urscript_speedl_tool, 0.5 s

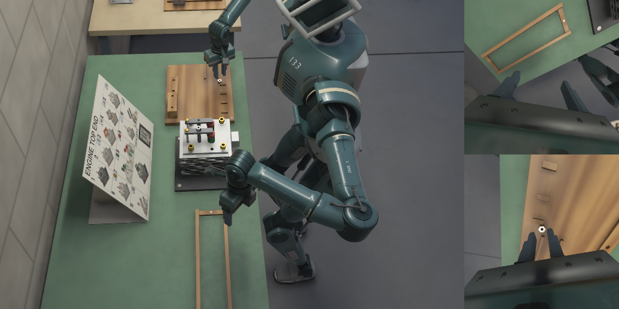R -39 1333 1453, 0 100 0, -87 0 -48, 23. L 26 1170 727, 0 100 1, 61 -1 79, 82. Base. Camera 1382, 1 79 62, 100 -1 0

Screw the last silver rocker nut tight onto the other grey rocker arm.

speedl(in_tool([0.001, 0.001, 0.034, 0.00, 0.00, -0.06]), a=5) # right
rq_move(201) # right
speedl(in_tool([0.000, 0.000, 0.000, 0.00, 0.00, 0.00]), a=5) # left
rq_move(65) # left
set_base([0.000, 0.000, 0.000])
